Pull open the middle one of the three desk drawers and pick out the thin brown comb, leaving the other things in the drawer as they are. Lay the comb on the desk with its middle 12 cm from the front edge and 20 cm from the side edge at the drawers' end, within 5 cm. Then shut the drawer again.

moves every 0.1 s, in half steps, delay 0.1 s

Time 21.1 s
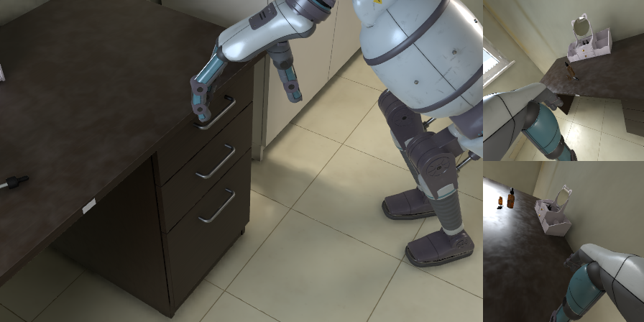C543 R454640589500600500402500479119t521486652i530630654m506630655e523636690 L501631432500600500598500521119t522514652i530370654m506370654e613646412

hold
Li499500500m500502500
Li497500500m500524498
Li495500500m500553482
Li493500499m502566454
Lm503548449
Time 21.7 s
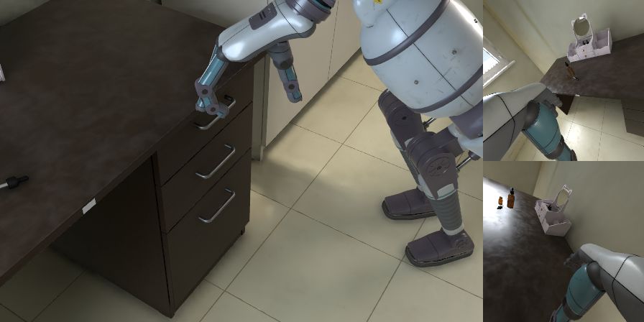C543 R454640589500600500402500479119t521486652i530630654m506630655e523636690 L501631432500600500598500521095t522514652i525372654m506424634e613646412

Lm502521464
hold
Lm500502492
Li500501500m500501494
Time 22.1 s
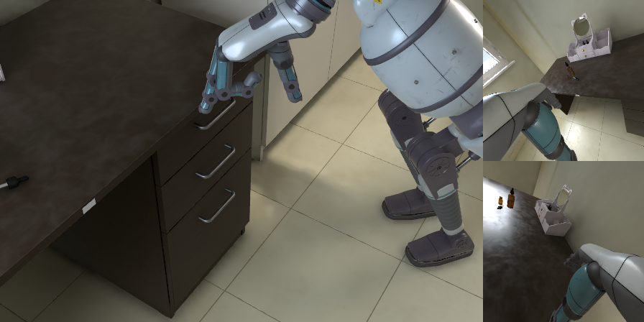C543 R454640589500600500402500479119t521486652i530630654m506630655e523636690 L501631432500600500598500521083t522514652i522374654m508445598e613646412

L500510506500502504500t500497501i500504501
L501526518501504508500t500493501i500506500
L502542528499508514500t500490501i499506499
L502554534499510518500t499489501i499507499
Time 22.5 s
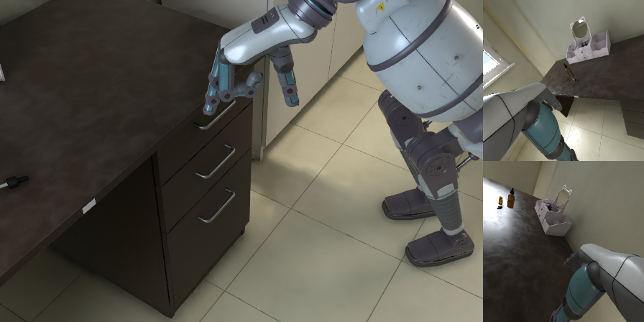C543 R454640589500600500402500479119t521486652i530630654m506630655e523636689 L500635435494600500598506518072t522507653i522383655m508446593e618650412

L503566542499512520500t500490500i500508499
L501574546500512524500t500490500i500509500
L502580550500514526500t500489500i500510496e583540508
R500500500 L504586554498516528500t500491499i501510490e598504495
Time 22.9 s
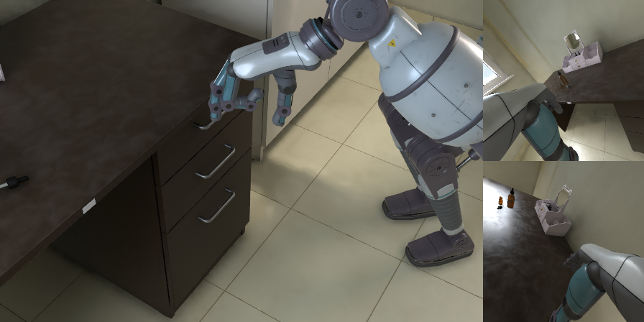C543 R454640589500600500402500479119t521486652i530630654m506630655e523636689 L500650445477597500597523509053t521494653i521395654m508446593e633659414

L504588558498516530500t500490493i502510485e596494493
L504590560500516530500t502490487i503509485e579526512
L502594560500518530500t502490483i502509490e565566535
L500596558500518530500t502494487i502509496e558584550
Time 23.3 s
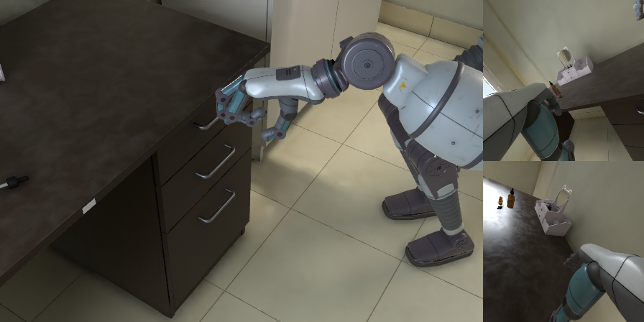C543 R454640589500600500402500479119t521486652i530630654m506630655e523636690 L499669457457590503590543497032t523480641i525409636m508446593e650664416

L502596558502516532500t501493492i501508499
L502592558506516534500t500492497
L502592558510518533500t500490499i500503500
L500594558512518533500t500500501i500503499m500500499
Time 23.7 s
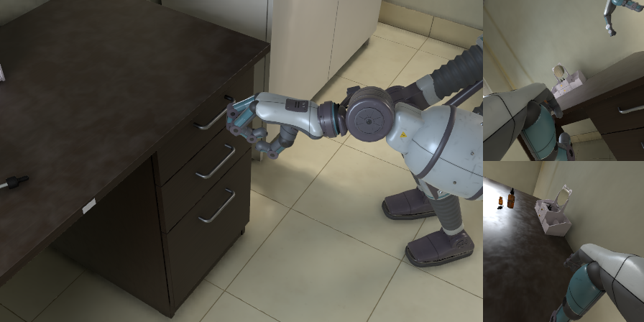C543 R454640589500600500402500479119t521486652i530630654m506630655e523636689 L499688470438578512577563488019t524470634i526417635m508446593e661681428

L500594558512518533500t500502499i500501500
L500594558512518533500t500500499
L500592556512520533500t500496499
L500592556512520533500
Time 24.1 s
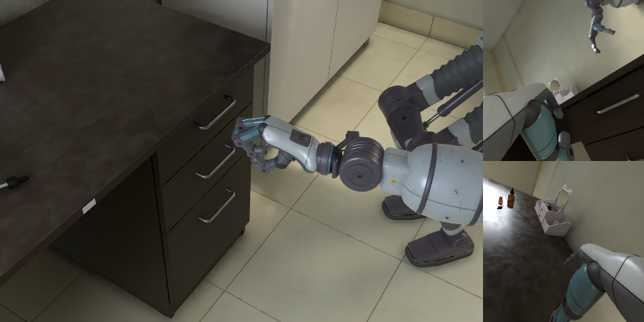C543 R454640589500600500402500479119t521486652i530630654m506630655e523636690 L498707483424559527558580485017t524469633i526418635m508446593e663686432

L500592554512518531500t500498499i500503499
L500592558512518531500t500493498i501508497m500500497
L496588560512520533500t500499500i500499500m500500501
L493586563512520533500t500500501
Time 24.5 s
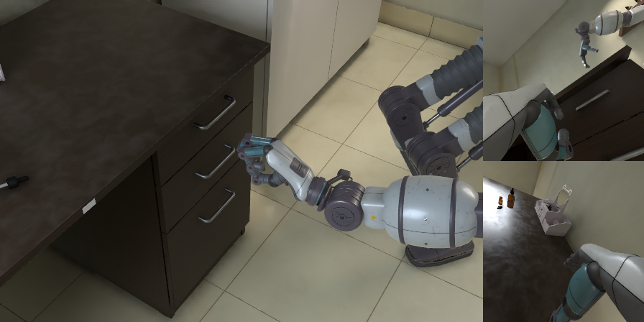C543 R454640589500600500402500479119t521486652i530630654m506630655e523636689 L498725495417537542534593487010t524464632i526422633m508446591e652693437

L487582565512520529500i499495502
L483578569510516523500
L477566568505510518500
L473554564
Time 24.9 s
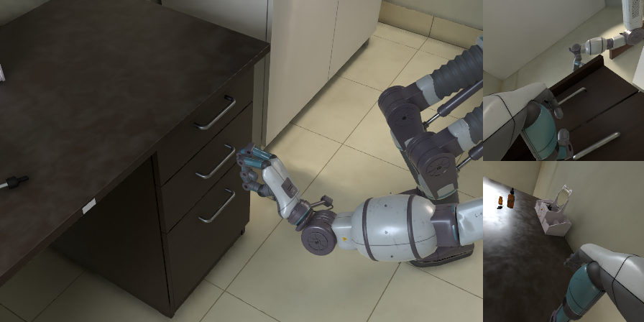C543 R454640589500600500402500479119t521486652i530630654m506630655e523636689 L495741510417518553515598491014t524466633i526417635m508446593e636706451

L470540554
L471528546500500498500
L475518538
L480512528
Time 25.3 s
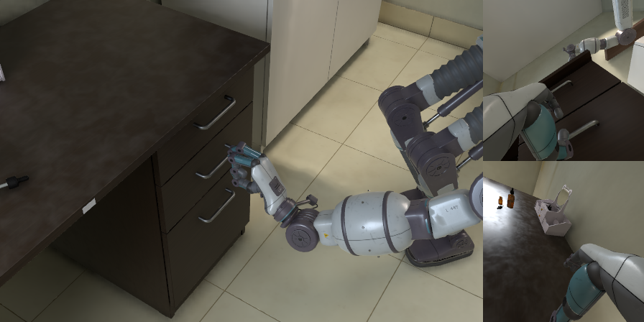C543 R454640589500600500402500479119t521486652i530630654m506630655e523636690 L489748520417517554514599491014t524466633i526417635m508446593e629711461

L485506519
hold
L498500502
hold
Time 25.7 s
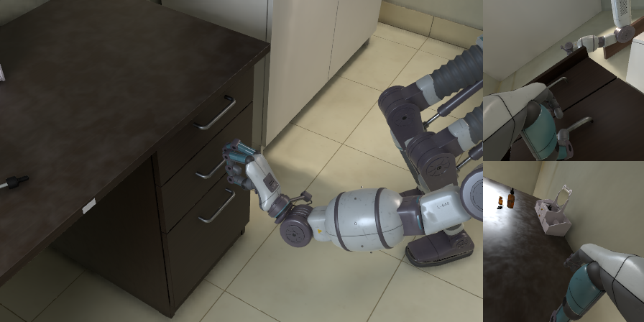C543 R454640589500600500402500479119t521486652i530630654m506630655e523636690 L487749523417517553515598491014t524466633i526417635m508446593e627712463

hold
L500502500
L496506502
L492506505500502500500
L492506505
L492506505
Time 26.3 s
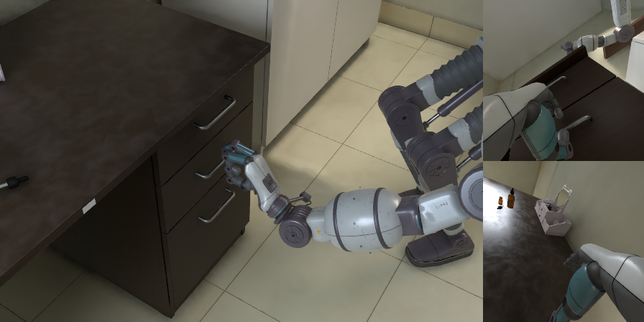C543 R454640589500600500402500479119t521486652i530630654m506630655e523636689 L486749523418517554514599490014t524466633i526417635m508446593e625712464

L492506507
L490502507
L490500507
L488500507
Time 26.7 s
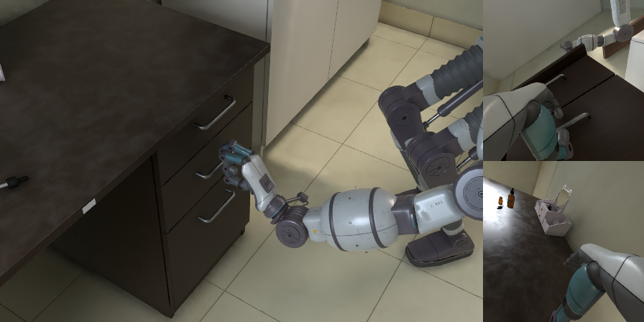C543 R454640589500600500402500479119t521486652i530630654m506630655e523636690 L484750525418517554514598491014t524466633i526417635m508446593e623713465

L488500507
L490500505
L492500505
L490500507
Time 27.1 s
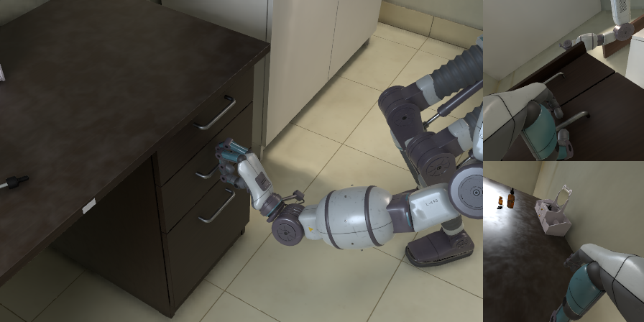C543 R454640589500600500402500479119t521486652i530630654m506630655e523636690 L482750526418517554515598491014t524466633i526417635m508446593e621713466

L490500507
L490500507
L490500507
L490500507
